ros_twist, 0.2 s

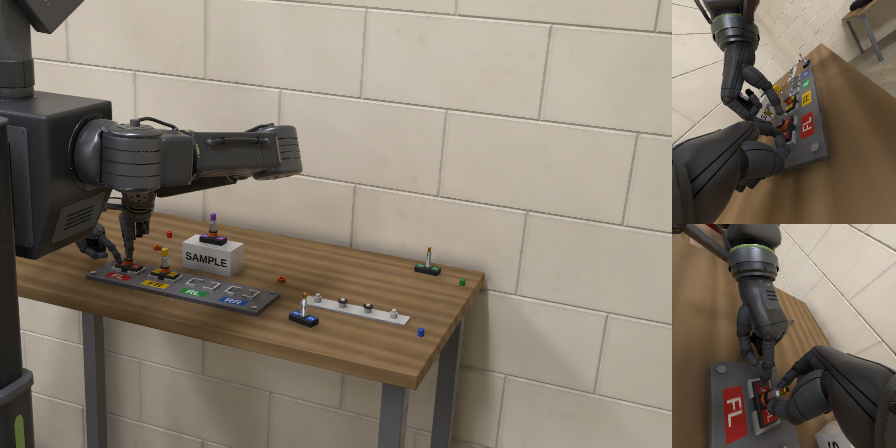R 402 32 917, 0 0 -100, 74 67 0, 8, tips 14 25 105, 13 53 106, 5 38 58, -8 35 52, -18 34 47. L 389 106 877, 9 -21 -97, -42 88 -23, 0, tips 28 -66 79, 25 -92 102, 4 -34 54, -8 -32 50, -18 -32 46. Base. Camera -1047 -973 1567, 89 33 -31, 37 -93 5

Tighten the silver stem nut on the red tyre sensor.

right_twist: {linear: {x: 0.000, y: 0.000, z: 0.000}, angular: {x: 0.00, y: 0.00, z: 0.00}}
right_gripper: {position: 0.008}
right_thumb: {thumb_x: -0.047, thumb_y: 0.006, thumb_z: 0.000}
right_index: {index_x: 0.035, index_y: -0.012, index_z: 0.000}
right_middle: {middle_x: 0.000, middle_y: 0.000, middle_z: 0.000}
right_ring: {ring_x: 0.000, ring_y: 0.000, ring_z: 0.000}
right_little: {little_x: 0.000, little_y: 0.000, little_z: 0.000}
left_twist: {linear: {x: 0.000, y: 0.000, z: 0.000}, angular: {x: 0.00, y: 0.00, z: 0.00}}
left_gripper: {position: 0.000}
left_thumb: {thumb_x: 0.000, thumb_y: 0.000, thumb_z: 0.000}
left_index: {index_x: 0.000, index_y: 0.000, index_z: 0.000}
left_middle: {middle_x: 0.000, middle_y: 0.000, middle_z: 0.000}
left_ring: {ring_x: 0.000, ring_y: 0.000, ring_z: 0.000}
left_little: {little_x: 0.000, little_y: 0.000, little_z: 0.000}
cmd_vel: {linear: {x: 0.000, y: 0.000}, angular: {z: 0.00}}
